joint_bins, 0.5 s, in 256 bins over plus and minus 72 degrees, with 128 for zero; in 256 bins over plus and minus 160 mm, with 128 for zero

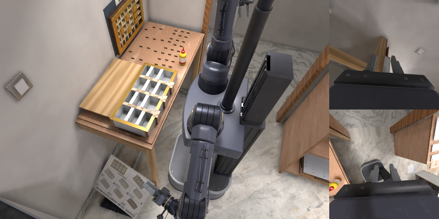R joints 99 -22 3 109 -18 70 9, -28 -494 1173, -34 -3 -94, -93 16 33, 31. L joints 93 85 5 79 64 87 -64, 273 421 742, 92 -38 4, 15 45 88, 40. Torso joints 584. Base. Camera 85 693 1879, 16 -54 -83, -96 -27 -2

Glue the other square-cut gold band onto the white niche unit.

128 128 128 128 128 128 128 72 128 134 125 123 134 133 128 92 128 128 128 128
